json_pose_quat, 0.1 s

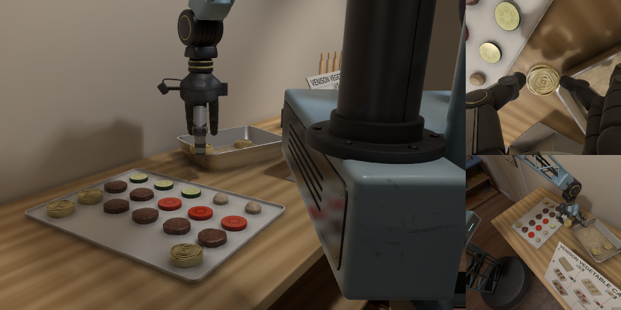R 698 362 96, 0 0 -100, 100 1 0, 52, tips 0 -39 176, 30 112 167, 0 36 178, -30 112 167. Camera -340 304 398, 95 -2 -31, -2 -100 2
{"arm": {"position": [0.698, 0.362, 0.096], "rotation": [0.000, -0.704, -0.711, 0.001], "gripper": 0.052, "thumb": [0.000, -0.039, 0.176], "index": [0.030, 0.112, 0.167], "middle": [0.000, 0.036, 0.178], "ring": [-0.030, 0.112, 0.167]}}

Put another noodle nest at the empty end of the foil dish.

{"arm": {"position": [0.750, 0.338, 0.100], "rotation": [0.002, -0.751, -0.660, 0.002], "gripper": 0.037, "thumb": [0.000, -0.037, 0.176], "index": [0.030, 0.118, 0.163], "middle": [0.000, 0.032, 0.177], "ring": [-0.030, 0.118, 0.163]}}
